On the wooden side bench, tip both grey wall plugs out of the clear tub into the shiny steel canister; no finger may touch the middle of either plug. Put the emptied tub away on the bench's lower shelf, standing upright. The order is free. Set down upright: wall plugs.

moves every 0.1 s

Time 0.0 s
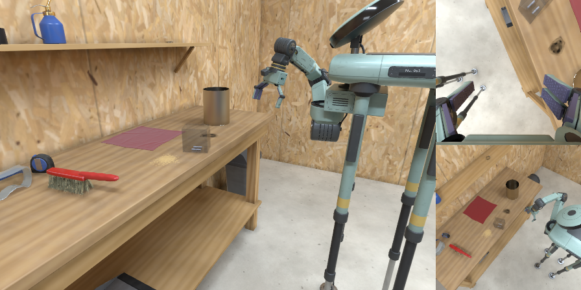C520 R551560547472596497442486580120e628543602

hold
R492501498499502500500
R480503495498506501500
R467506492498511502500e481484495
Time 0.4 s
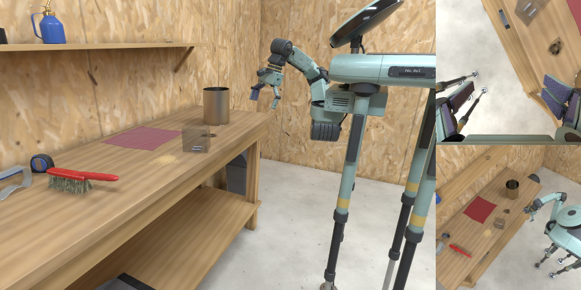C520 R545561546471596497447487584120e626541602

R457508490497515502500e463490500
R451508488496516503500e446500504
R446509487496517503500e437507504
R445509486496518504500e438507499
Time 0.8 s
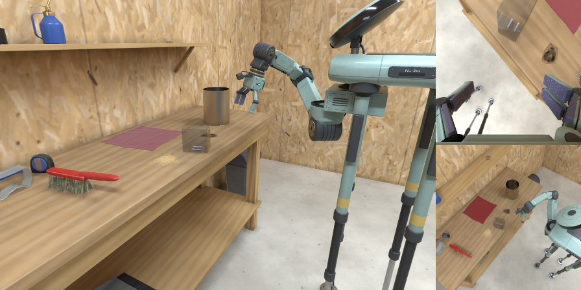C520 R526564541469595499467490594120e605539602

R445509486496519504500e442507494
R446509487496518504500e446507490
R445509487496518504500e446509487
R448508487496517504500e453508485
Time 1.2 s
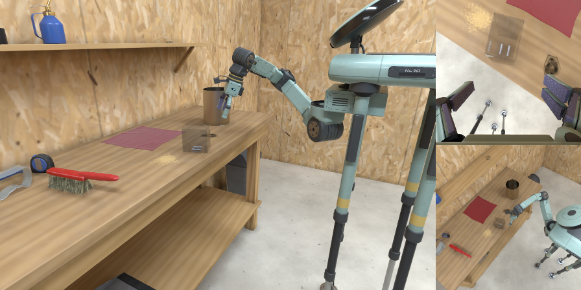C520 R500569535465594503497496600120e580542598

R453508488496515503500e457511485
R462506491497513503500e466509486
R470505492498510503500
R482503495499506502500
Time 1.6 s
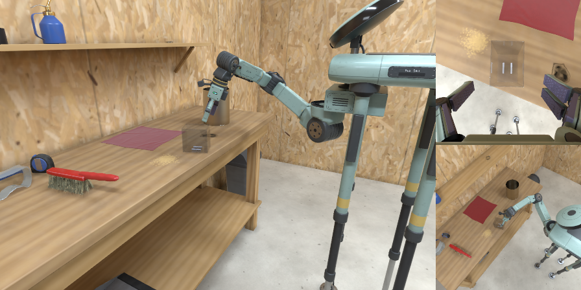C520 R485572531463593506514500599120e565544591

R493501498
hold
R500500500500500501500
hold
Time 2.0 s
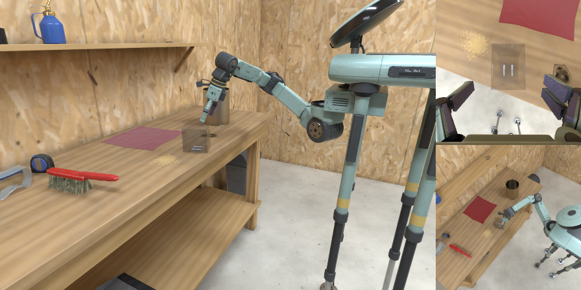C520 R484572531463593506515500599120e564544591

R498505501
R495514501
R491522501500501500500
R489526501500501500495
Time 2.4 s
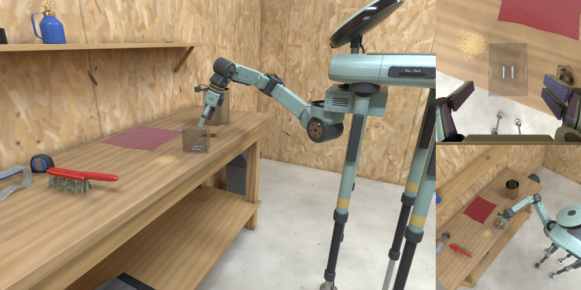C520 R481578531463593506516500599120e563546591

R490527502
R491525501500500500460
R492521501500500500460
R493516501500500500460
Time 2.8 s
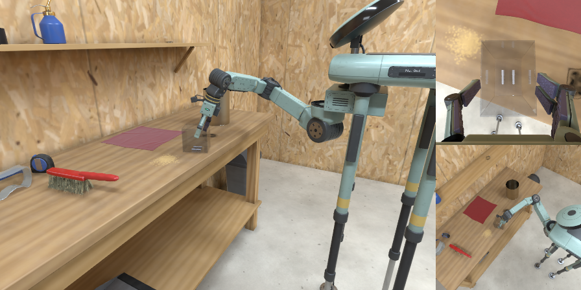C520 R477589532463593506516500599098e561551592

R496509501
hold
R500500500
hold
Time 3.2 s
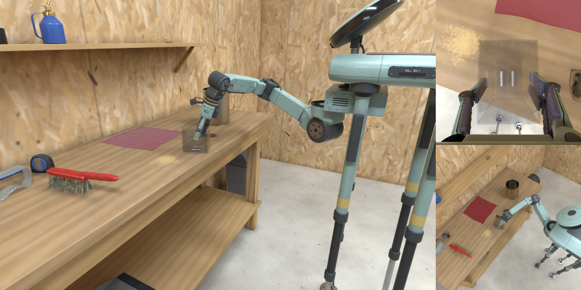C520 R476590532463593507516500599079e560552592

hold
R498493501500501500500
R493482503499503500500
R490470507498507499500
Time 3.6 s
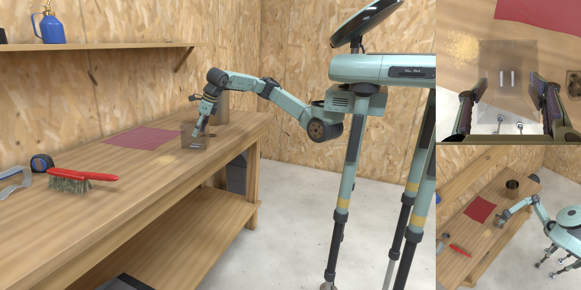C520 R474585533463593507520501598079e560551591

R490460512498510499500
R492455517496513498500
R496454523493515497500e500485491
R500461526491516496500
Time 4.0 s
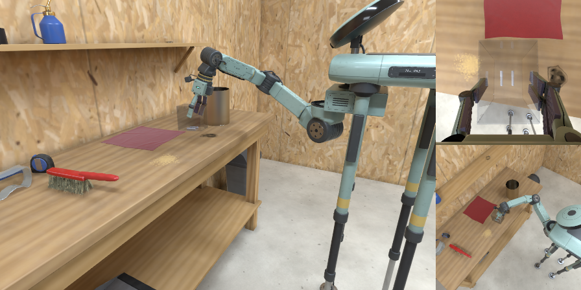C520 R472566542469595506539508592079e559543586

R503467528490516496500
R506471530489515496500
R508475531487514496500
R508479531487513497500
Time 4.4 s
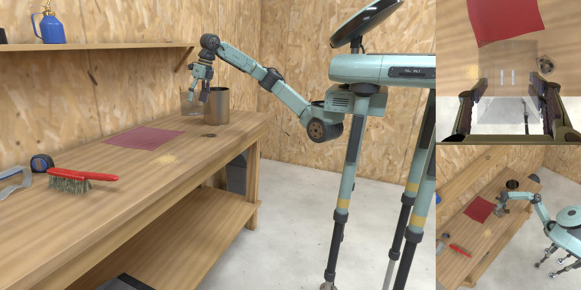C520 R475554555475597494559520578079e562540587

R508481532486512498500
R508482533485512498500
R508484533484511498500
R508486534484510499500
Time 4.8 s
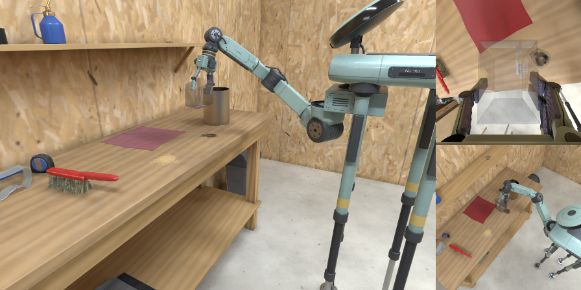C520 R478546569475594476572535560079e567541591

R508487533484510500500
R508487534484510501500
R508488533484509501500
R507491530485507501500
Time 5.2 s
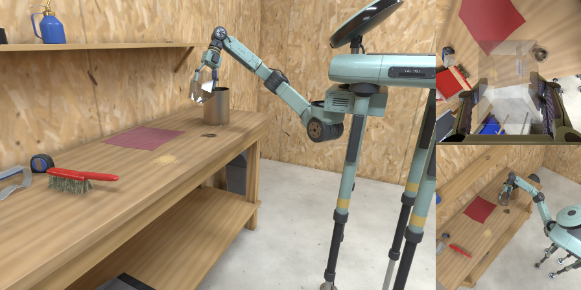C520 R482541583469585458578548539079e571544595

R505493524488505502500
R503495515493504501500
R501498506497502501500
hold
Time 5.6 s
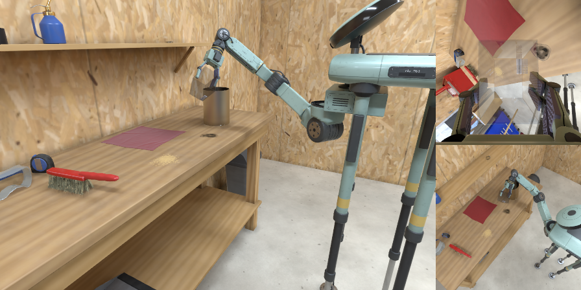C520 R483539589465580452579553531079e572546596

R500500500
hold
R501498505497501500500
R503496513493503501500
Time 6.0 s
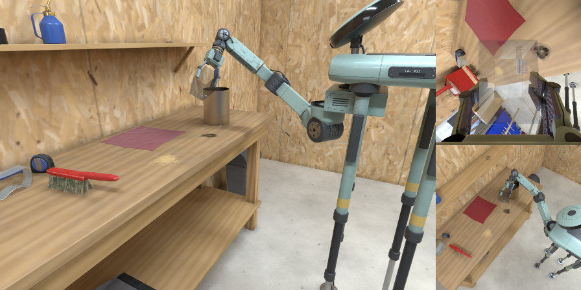C520 R483539590464579450579554528079e572546596

R505494522489505502500
R507493527486506503500
R507493529485506504500
R507493532484506504500
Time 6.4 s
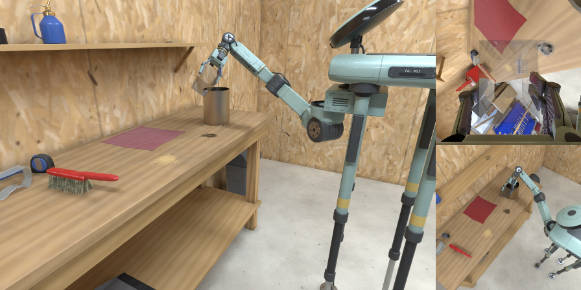C520 R486536602456565438578562509079e574549598

R507493532484507505500
R507493531484507505500
R507494530484507505500
R506495528485506506500
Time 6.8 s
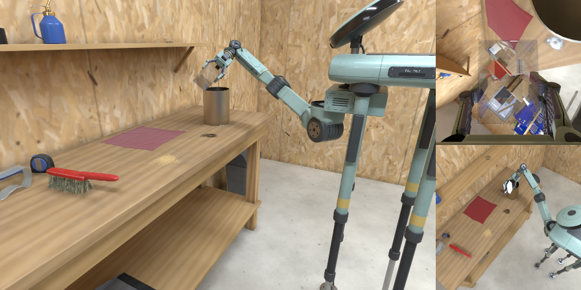C520 R490533616445545430573567485079e574551600

R507494528485506506500
R507494527484506507500
R507495526484506507500
R507495525485506507500
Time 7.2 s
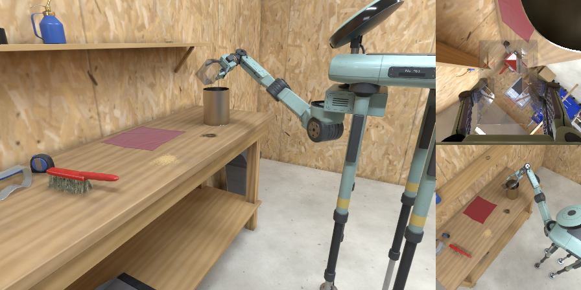C520 R493530627435521427563568463079e575554601

R506495522485505508500
R506495521484504509500
R506496519484503509500
R506496516485503509500
